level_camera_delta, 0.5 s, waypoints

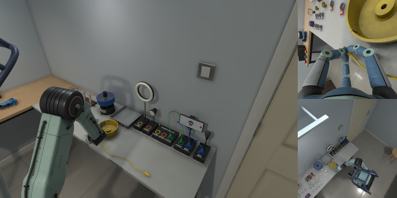R -379 773 771, -44 62 65, 35 79 -51, 4, tips 0 -5 144, 11 2 144, -13 2 145. Base. Camera 818, 0 54 84, 100 1 0

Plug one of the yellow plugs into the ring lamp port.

R501489501500500500496t500506497i482492488m523494486 B500500500
